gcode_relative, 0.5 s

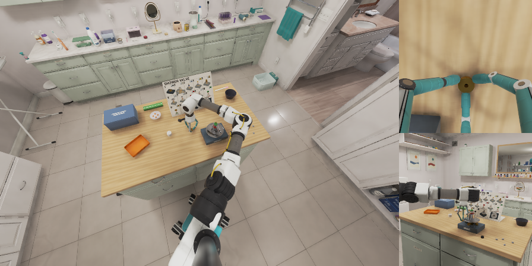R 438 -559 892, 0 0 -100, 43 -90 0, 24, tips 0 -17 200, 16 10 200, -16 10 199. Base. Head -59 58. Camera 57 -71 1838, 27 -45 -85, -85 -52 0

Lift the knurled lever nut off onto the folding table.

G91 G1 X-1.7 Y-0.5 Z27.4 A0.2 B-0.2 C-1.0 S33.1
M100 (thumb) 0.0 -11.0 0.4
M100 (index) 10.3 5.2 0.5
M100 (middle) -10.5 5.6 0.7
